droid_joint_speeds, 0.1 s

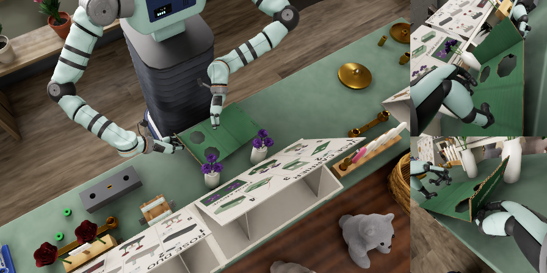R joints 23 56 -41 90 129 -53 14, 410 -187 876, -42 73 -54, 91 37 -20, 0, tips 28 65 80, 24 93 102, 4 34 53. L joints 71 33 -94 108 21 -68 107, 448 -37 909, 32 -13 -94, -76 56 -34, 25, tips 13 -13 90, 13 -65 92, 5 -37 62. Torso joints 317. Base. Camera 969 -357 1962, -42 22 -88, 50 87 -2

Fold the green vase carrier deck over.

[0.00, 0.00, 0.00, 0.00, 0.00, 0.00, 0.00, 1.00, 0.000, 0.000, 0.000, 0.000, 0.000, 0.000, 0.000, 0.000, 0.000, 0.10, 0.13, -0.22, 0.23, -0.21, -0.05, -0.32, 0.69, 0.000, 0.000, 0.000, 0.000, 0.000, 0.000, 0.000, 0.000, 0.000, 0.000, 0.000, 0.000, 0.00]
